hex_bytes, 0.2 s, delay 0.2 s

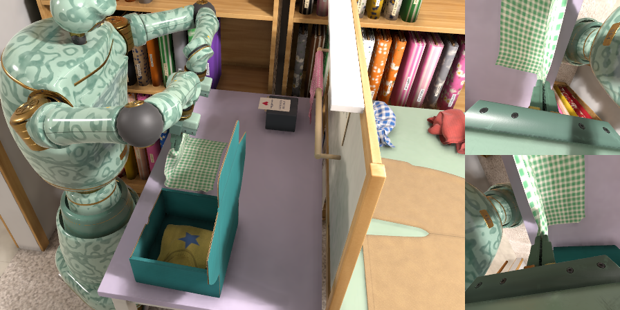R -168 789 931, -19 98 0, 97 19 -15, 2. L -142 788 1123, -20 98 1, -97 -19 14, 3. Base. Camera 944, 0 66 75, 100 0 0

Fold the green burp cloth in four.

80675A81D8268037FAF747FA8B48247D47FE7F3F56800800800
